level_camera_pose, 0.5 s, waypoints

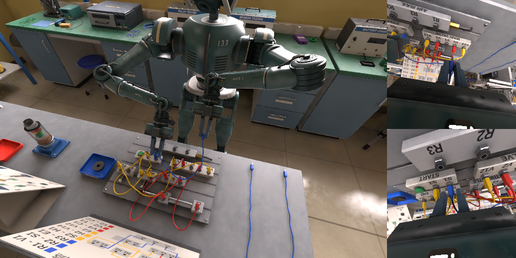R -152 638 435, -18 75 -64, 96 0 -27, 23. L 47 546 465, -18 76 -63, 96 0 -27, 13. Base. Camera 710, 1 74 67, 100 -1 0
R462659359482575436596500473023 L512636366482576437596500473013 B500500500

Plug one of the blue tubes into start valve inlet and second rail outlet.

R462644372485584447596500473040 L510637367482576437596500473000
